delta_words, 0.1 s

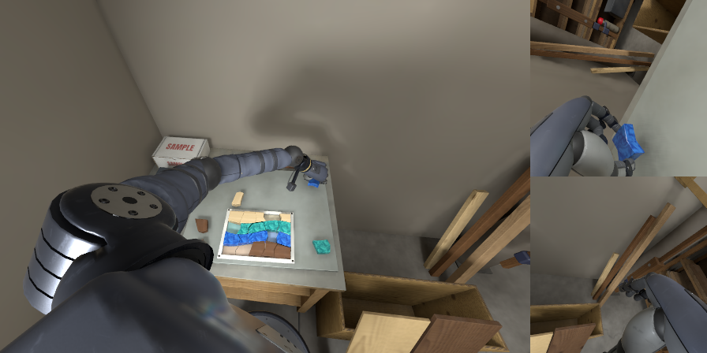R 559 298 24, 0 100 0, 64 0 77, 96, tips 15 -12 123, 21 106 124, 4 106 125, -13 107 122, -28 104 102. L 210 675 542, 10 91 41, -96 -1 26, 23, tips 15 -20 124, 16 -73 125, 7 -44 66, -10 -40 59, -21 -40 53. Head 40 50. Camera 736, 0 77 64, 100 0 0

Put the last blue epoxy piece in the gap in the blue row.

R near 1 L left 19 up 3 near 29 tipnear 1 ccw 11 close 15t502479495i502521495m500500498r500500499l500499499
